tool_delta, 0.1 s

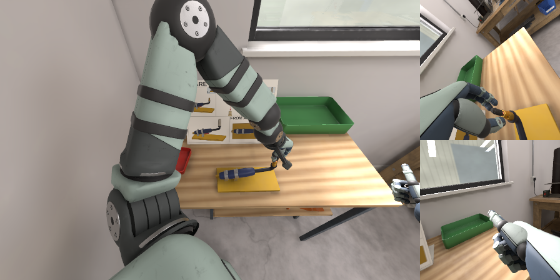R 463 417 209, -46 51 73, 82 -7 57, 0, tips 55 80 67, 19 34 50, 5 31 48, -10 29 45. L 236 473 334, 1 100 0, -85 1 -53, 21, tips 13 -23 104, 20 -56 105, 5 -58 105, -8 -34 53. Base. Head 52 49. Camera 1487, 0 75 66, 100 0 0

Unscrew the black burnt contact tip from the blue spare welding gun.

R501500501500500500500t499500500i500504498m500505497r500502497 L497499501500500551497t500499500i500501500m500503500r500500502 B500500500
